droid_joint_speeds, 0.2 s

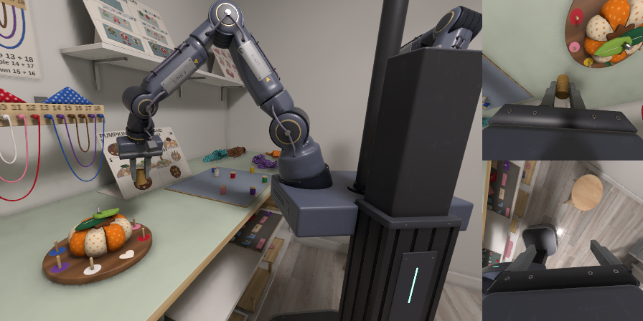R joints 9 7 -2 88 -20 82 -8, 408 -367 372, 0 0 -100, 0 -100 0, 110. L joints 65 17 -38 101 46 47 80, 90 646 176, 30 16 -94, -49 87 0, 25. Torso joints 577. Base. Camera -573 421 378, 97 -12 -23, -11 -99 3

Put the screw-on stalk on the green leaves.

[0.00, 0.00, 0.00, 0.00, 0.00, 0.00, 0.00, 0.00, 0.49, 0.26, -0.13, -0.45, 0.27, 0.36, 0.02, 0.99, 0.000, 0.000, 0.000, 0.00]
